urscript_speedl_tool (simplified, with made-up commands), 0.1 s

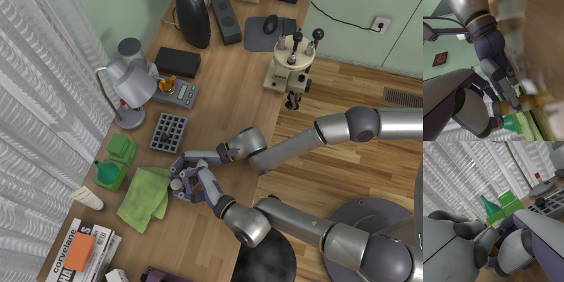R -168 984 295, -52 27 -81, -85 -4 53, 22, tips 17 30 137, 24 70 137, 6 68 137, -11 28 71. L -167 943 288, -94 33 8, -2 17 -99, 5, tips 16 -30 136, 24 -71 138, 5 -32 88, -11 -28 78. Camera 1025, -7 91 41, 100 7 0

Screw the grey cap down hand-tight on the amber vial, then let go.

right: speedl(in_tool([0.000, 0.000, 0.000, 0.00, 0.00, 0.00]), a=5)
right: rq_move(238)
right: set_thumb([0.000, 0.000, 0.000])
right: set_index([0.000, 0.000, 0.000])
right: set_middle([0.000, 0.000, 0.000])
right: set_ring([0.000, 0.000, 0.000])
left: speedl(in_tool([-0.006, 0.003, 0.000, 0.13, 0.03, 0.04]), a=5)
left: rq_move(255)
left: set_thumb([0.000, 0.000, 0.000])
left: set_index([0.000, 0.000, 0.000])
left: set_middle([0.000, 0.005, -0.014])
left: set_ring([0.000, -0.002, -0.014])
